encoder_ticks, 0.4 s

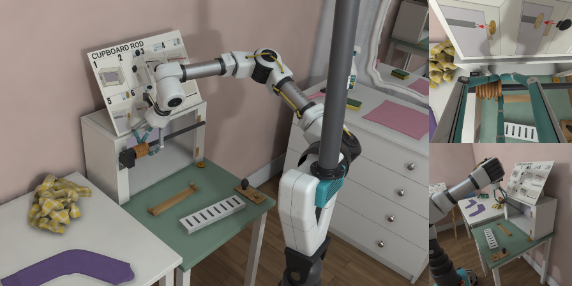R joints 120 18 -103 84 -95 77 15, 682 26 270, 50 -4 -87, -54 -80 -27, 30, tips 0 -10 199, 7 1 199, -42 24 200. Torso joints 267. Base. Camera -282 939 1133, 49 -68 -54, -79 -61 7
3418,2248,873,3006,962,2922,2218,30,0,-10,199,7,1,199,-42,24,200,267,0,0,2048

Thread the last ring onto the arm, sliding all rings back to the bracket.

3418,2248,873,3006,962,2922,2218,36,0,-7,200,3,8,200,-51,29,200,267,0,0,2048
